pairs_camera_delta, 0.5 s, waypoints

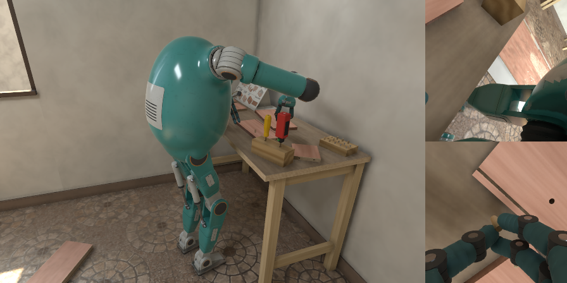R 380 -108 1425, -11 91 40, -90 -26 36, 0, tips 0 -6 144, 12 9 147, -12 1 144. L 104 -145 1423, 16 85 -50, -45 -38 -80, 126, tips 0 75 145, 12 -74 147, -12 -73 147. Base. Camera 1325, 1 -91 -41

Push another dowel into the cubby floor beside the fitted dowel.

R: position x=-71 y=-4 z=+36 rotation rx=+0.6 ry=-5.9 rz=-0.5 thumb thumb_x=+0 thumb_y=+11 thumb_z=-5 index index_x=+0 index_y=-15 index_z=-6 middle middle_x=+0 middle_y=-4 middle_z=-3 | L: position x=+0 y=+0 z=+0 thumb thumb_x=+0 thumb_y=+0 thumb_z=+0 index index_x=+0 index_y=+0 index_z=+0 middle middle_x=+0 middle_y=+0 middle_z=+0 | base forward=+0 left=+0 turn_left=+0.0
